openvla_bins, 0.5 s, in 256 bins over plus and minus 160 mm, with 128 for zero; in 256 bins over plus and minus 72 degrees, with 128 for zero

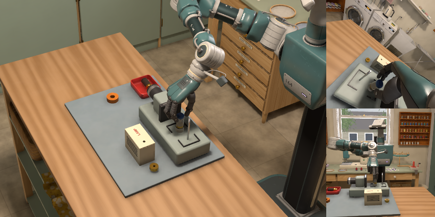R 57 23 1763, -2 76 65, -87 30 -38, 29, tips 14 24 124, 24 67 125, 6 68 125, -10 43 56, -22 42 51. Base. Camera 1304, 3 -76 -65

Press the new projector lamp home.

113 119 109 128 128 128 117 129 127 128 128 131 128 128 130 128 128 126 133 129 126 134 128 128 128
